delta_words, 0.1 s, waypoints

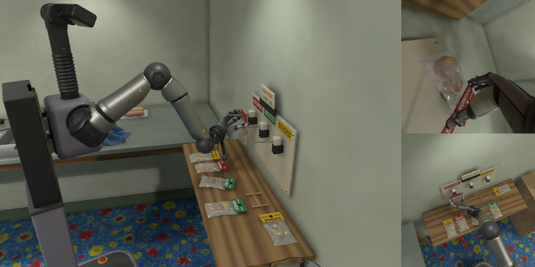R 156 473 1161, 94 -29 18, -19 1 98, 81, tips 13 -8 104, 17 87 105, 3 87 105, -11 86 102. Base. Camera 688, -1 41 91, 100 2 0

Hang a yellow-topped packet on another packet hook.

R left 31 down 11 near 5 tipleft 1t500501501i500499500m500499500r500500500 B500500500
